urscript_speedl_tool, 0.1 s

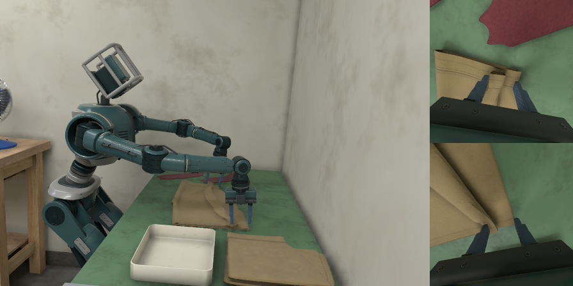R 131 518 1179, 9 100 0, 100 -9 -4, 54. L 26 521 1611, -17 99 0, 98 17 -4, 54. Base. Camera 551, 1 20 98, 100 -7 0

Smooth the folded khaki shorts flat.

speedl(in_tool([0.007, 0.026, -0.003, -0.15, 0.03, 0.00]), a=5) # right
rq_move(131) # right
speedl(in_tool([-0.001, 0.010, -0.006, -0.25, 0.03, 0.01]), a=5) # left
rq_move(131) # left
set_base([0.000, 0.000, 0.00])
